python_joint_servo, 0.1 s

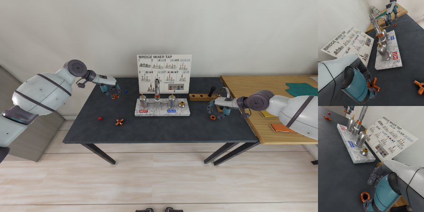R joints 77 79 -74 112 81 -35 -9, 624 -374 836, 3 2 -100, 77 63 3, 46, tips 21 25 153, 34 91 155, 9 91 154. L joints 66 54 -37 95 87 -70 -37, 732 306 904, 1 -2 -100, -48 88 -3, 7, tips 21 -39 153, 24 -78 155, 9 -55 79. Torso joints 458. Base. Head 0 50. Camera 205 0 1411, 64 0 -77, 0 -100 0
right.servo_j([1.349, 1.373, -1.284, 1.946, 1.411, -0.605, -0.155])
right.gripper.move(0.046)
right.move_thumb(0.021, 0.025, 0.153)
right.move_index(0.034, 0.091, 0.155)
right.move_middle(0.009, 0.091, 0.154)
left.servo_j([1.159, 0.939, -0.651, 1.662, 1.511, -1.215, -0.647])
left.gripper.move(0.007)
left.move_thumb(0.021, -0.039, 0.153)
left.move_index(0.024, -0.078, 0.155)
left.move_middle(0.009, -0.055, 0.079)
torso.move(0.458)
base.move(0.000, 0.000, 0.000)
head.move(0.002, 0.871)

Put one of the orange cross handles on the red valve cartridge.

right.move_index(0.034, 0.090, 0.155)
left.servo_j([1.175, 0.913, -0.666, 1.765, 1.407, -1.193, -0.438])
left.gripper.move(0.000)
left.move_thumb(0.022, -0.051, 0.150)
left.move_index(0.025, -0.066, 0.151)
